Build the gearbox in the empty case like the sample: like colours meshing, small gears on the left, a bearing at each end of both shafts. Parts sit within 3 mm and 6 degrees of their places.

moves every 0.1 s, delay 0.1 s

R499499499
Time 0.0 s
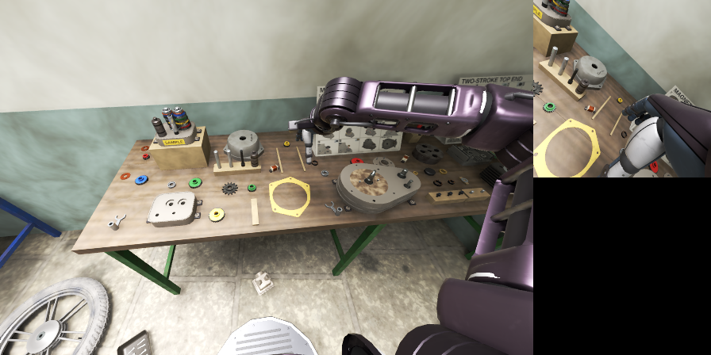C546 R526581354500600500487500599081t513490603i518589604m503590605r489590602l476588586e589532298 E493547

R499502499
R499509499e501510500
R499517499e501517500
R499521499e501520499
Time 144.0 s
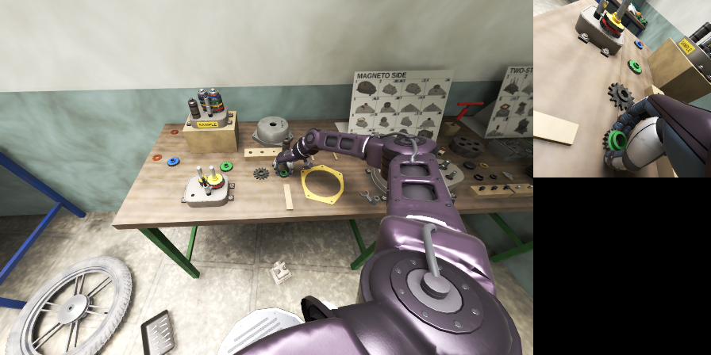C547 R517636378500600500406500533027t512517605i520556606m505557605r492534555l482533550e572566321 E471549

R499490498t503529490i498487496m500487495r500500497l501500498
R496470498i498486495m499486494l501500498e506482500
R486458496501501500500r500500498
R471462491500503500500r500500498l500500498
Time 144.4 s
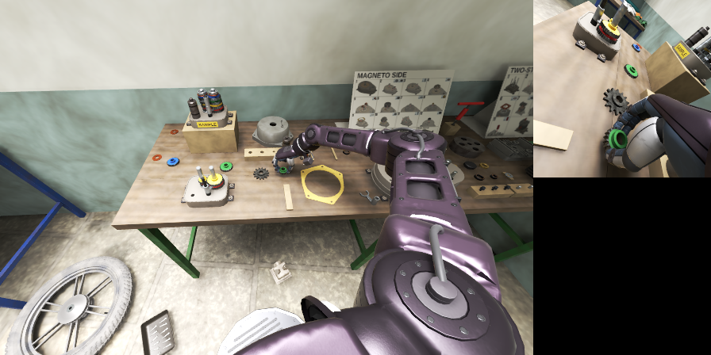C547 R515627377500600500406500533024t513519604i520556605m504556605r492534552l483533547e573560320 E471549

R458472488500504500500r500500498l500500498
R451477488500504500500
R451480488500504500500r500500498l500500498
R450481487500505500500
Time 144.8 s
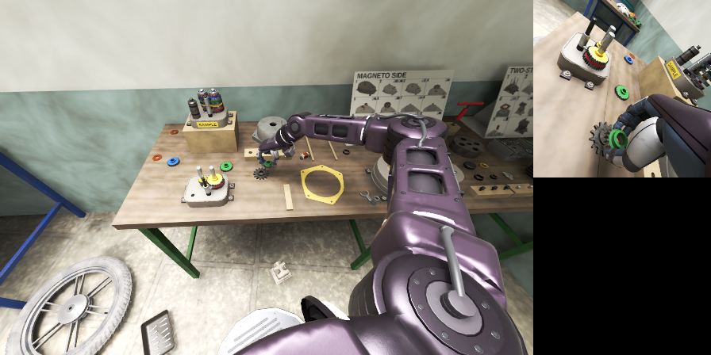C547 R497617373501600500408501538024t513519604i520556605m504556605r492534550l482533545e568555324 E471549

R450481486500505500500e473485513
R451481486500505501500t502527491r500501498l500501499
R451480487500505501500
R451481487500505500500
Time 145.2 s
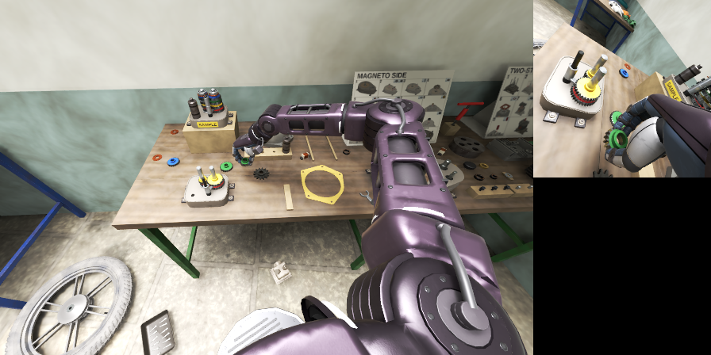C547 R477609368500600500411500545024t513519605i520556605m504556605r492534548l482534544e556550329 E471549

R450480487500504500500
R450480487500504500500m501486495r499501499l500501499
R450480486500505501500e458487505
R451481487501505501500e458485502
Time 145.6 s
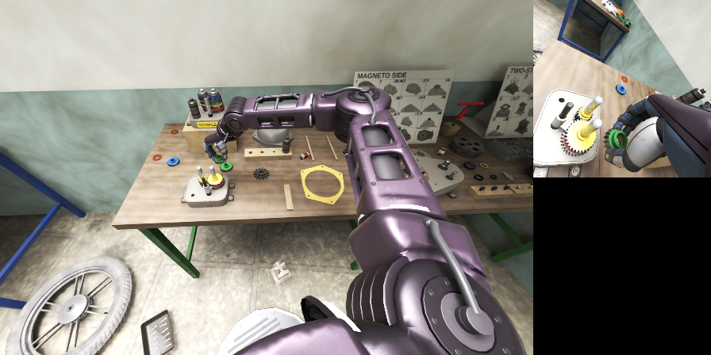C547 R457602363500600500414500550024t513519605i520556605m505556605r492535547l482535543e540546332 E471549

R462485489501504500500e467490500
R480492493500502500500
hold
hold
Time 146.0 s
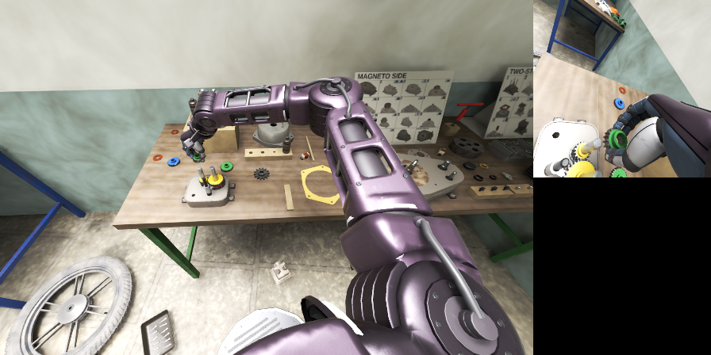C547 R447598360500600500415500553024t513519605i520556605m505556606r491535547l482535543e531543332 E472549

hold
R499499499
R497504496502498499500
R494513492504496498500
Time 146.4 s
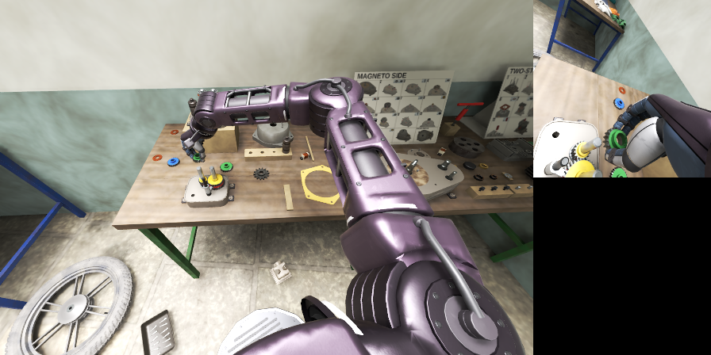C547 R447599360500600501415500553024t513519605i520556605m505556606r491535547l482535543e531543332 E471549

R494518491504496498500
R496516494
R499512497501499500500
R500509498
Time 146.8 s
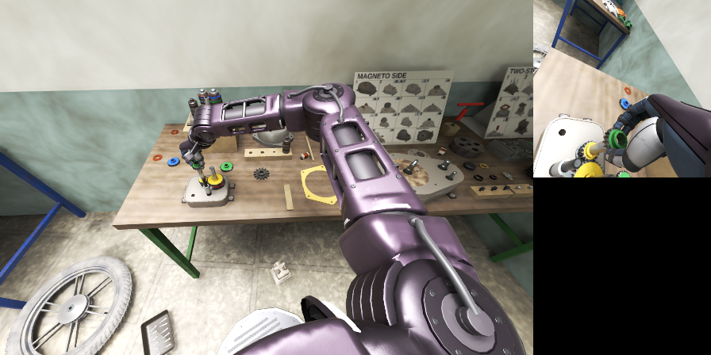C547 R445605358502600504413500549024t513519605i520556605m505556606r491535547l482535543e529546332 E471549

R500507499
hold
hold
R500499498
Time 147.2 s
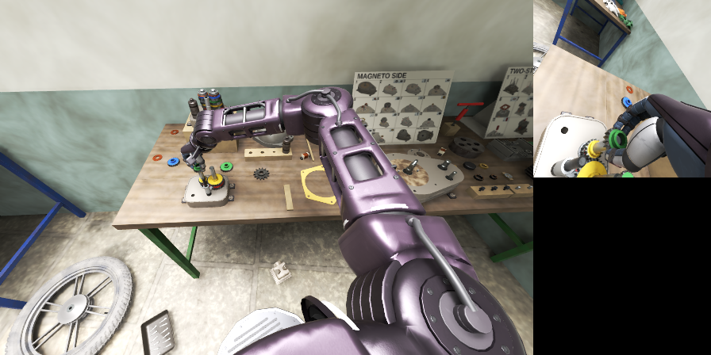C547 R445607358502600505413499549024t513519605i520556605m505556606r491535547l482535543e529548332 E471549

hold
hold
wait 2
R499507499
R499516499
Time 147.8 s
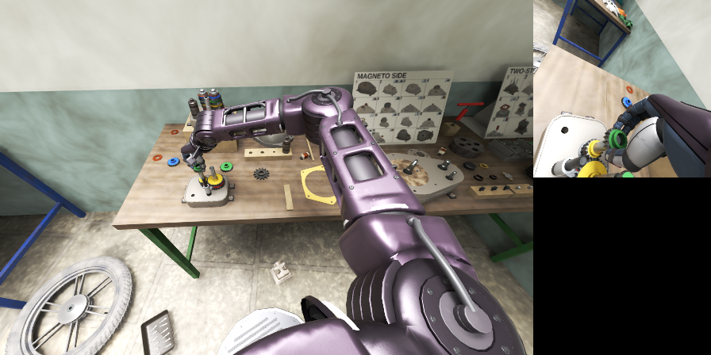C547 R445608358502600505413499549024t513519605i520556605m505556606r491535547l482535543e529548332 E471549

R499522499
R499523499e495510500
R499518499
R499512499
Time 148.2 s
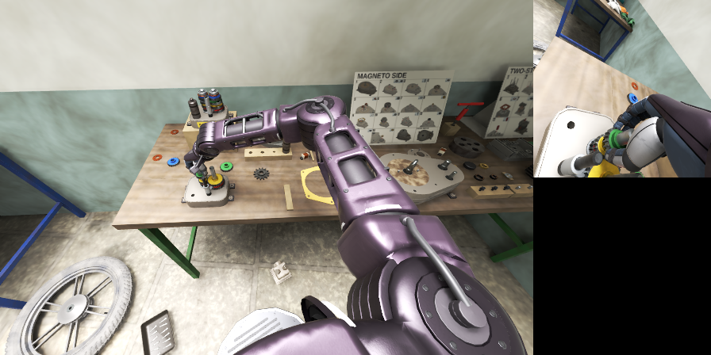C547 R445617358502600504413500549024t513519605i520556605m505556606r491535547l482535543e527552332 E471549

R499505499
hold
hold
Rt501521494i498490497m500489496r500501500
Rt500507499i499497499m500496499r500501500
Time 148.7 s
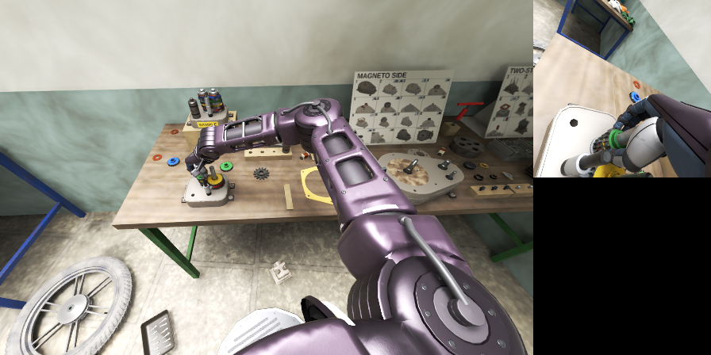C547 R445618358502600505413499549025t513519605i520556605m505556606r491535547l482535543e527553332 E471549

Rt500499500i500501500m500501500r500499500
Rt500497500i500503500m500503500r500499500
Rt500496500i500505500m500505500
Rt500493499i500511500m500510499r500499503l500499503
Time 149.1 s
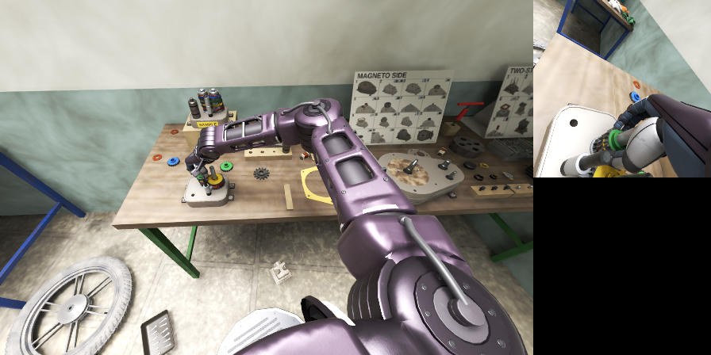C547 R445618358502600505413499549031t513515605i520559605m505559606r491535547l482535543e527553332 E471549

Rt500495499i500508500
Rt500498500m500505500r500499506l500498505
Rt500501500m500501500l500500503
R500495498l500500503
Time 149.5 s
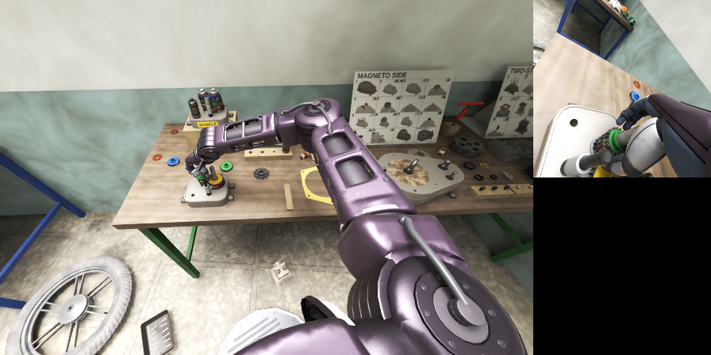C547 R445618358502600505413499549043t512511604i520566605m505567605r492534552l481533547e527553332 E471549

R500488499r500500502l501500501
R499477499r500500502l501500501
R499468499l501500501
R500462498l500500501
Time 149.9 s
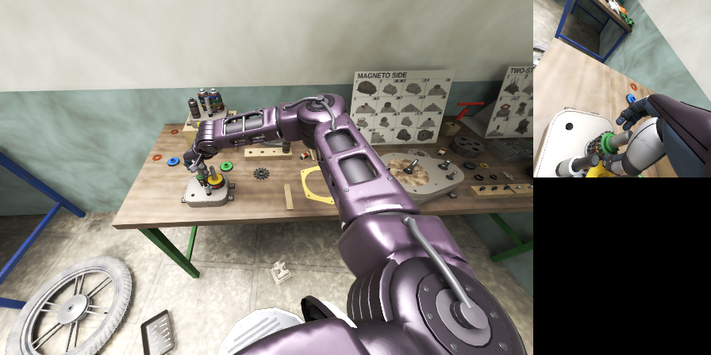C547 R445610358502600505413499549042t513512604i520566605m505567605r492534555l482533549e528549332 E471549

R500463498
R499475498
R499490498
hold
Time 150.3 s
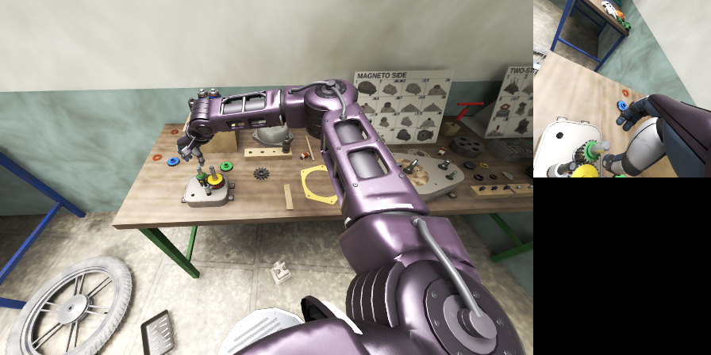C547 R445600358502600505413499549042t513512604i520566605m505567605r492534555l482533549e529544332 E471549

hold
R500500499
R505502502500504500500t500488500i500512500m500512500e503498500
R513504508499511501500e509497500
R520506513499516501500
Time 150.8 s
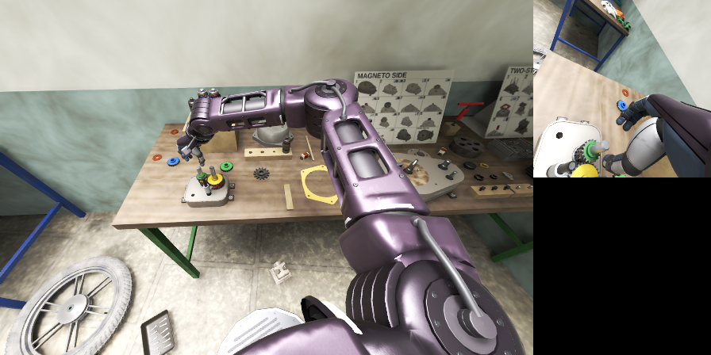C547 R446601359502600504415499553052t512507605i520572605m505572605r492534555l482533549e531543332 E471549

R523507515499518501500
R522508515499519501500
R520509515499519501500
R517512516499517501500
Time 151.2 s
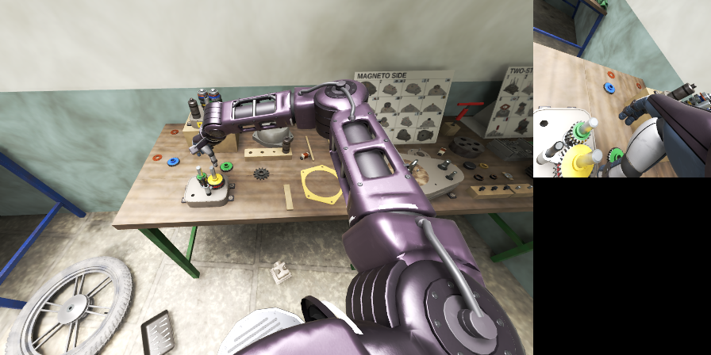C547 R455604365501600502431499572066t512500604i520578605m505578605r492534555l482533549e535545332 E471549

R516516519499515500500
R513522525499511500500
R507531530
R502537534e481523500
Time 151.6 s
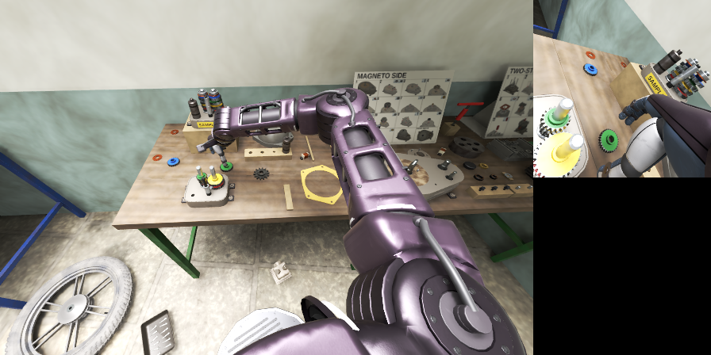C547 R461612375500600500446500584066t512500604i520578605m505578605r492534555l482533549e534551332 E471549

R499540535e474525498
R499531527
R499516513
hold
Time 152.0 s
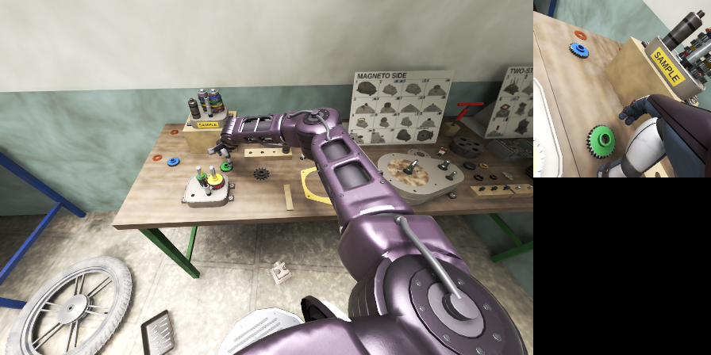C547 R462626387501600499446501584066t512500604i520578605m505578605r492534555l482533549e527560331 E471549

R500499499
hold
R499501499
R495511500500496500500
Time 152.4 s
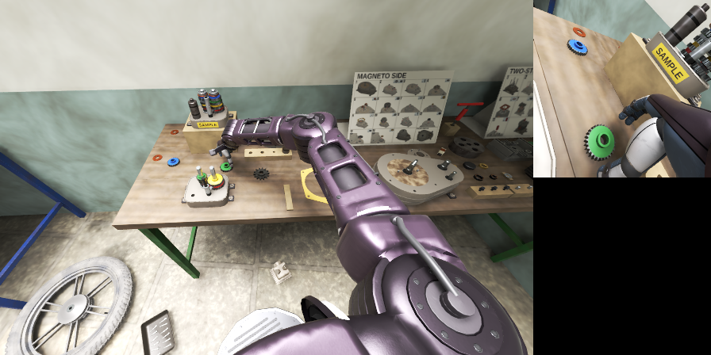C547 R461627387500600500446500584066t512500604i520578605m505578605r492534555l482533549e526560332 E471549

R493521501500493501500
R494524501
R497520500501498500500
R498511498
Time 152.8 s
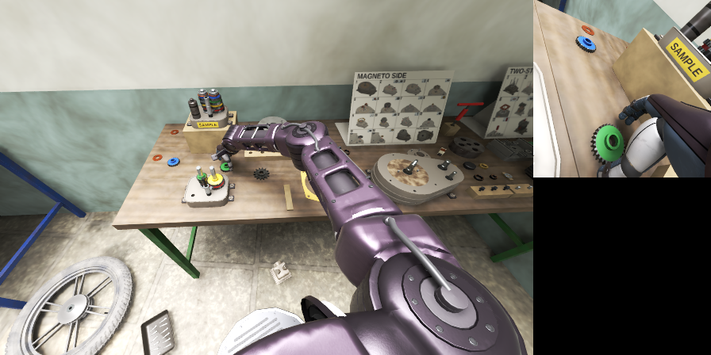C547 R459635388500600500441500580066t512500604i520578605m505578605r492534555l482533549e522567330 E471549

hold
hold
R500500499
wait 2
Rt500506500i500494500m500495500
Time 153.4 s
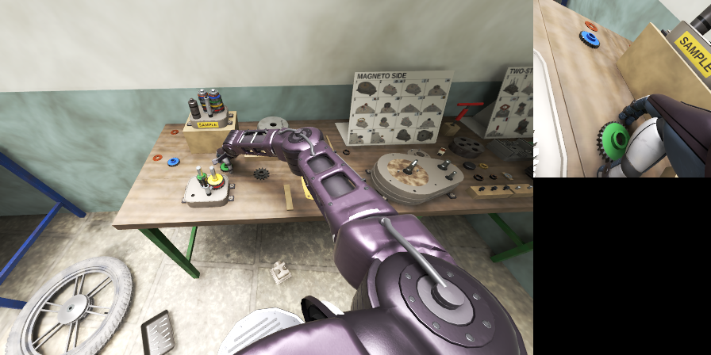C547 R459636388500600501440499580066t512500604i520578605m505578605r492534555l482533549e522567330 E471549

hold
Rt500506500i500494500m500495500
Rt500506500i500494500m500495500
Rt500506500i500494500m500495500
Rt500506500i500495500m500495500
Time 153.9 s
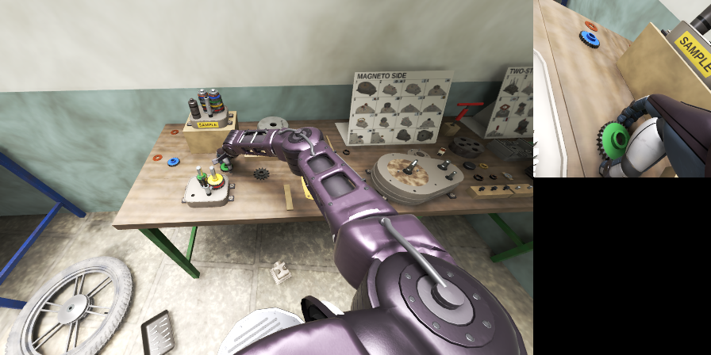C547 R459636388500600501440500580053t513506604i520570605m505573605r492534555l482533549e522567330 E471549

Rt500505500i500495500m500495500
Rt500501500i500495500m500495500
Ri500500501m500495500
Ri500501500m500495500
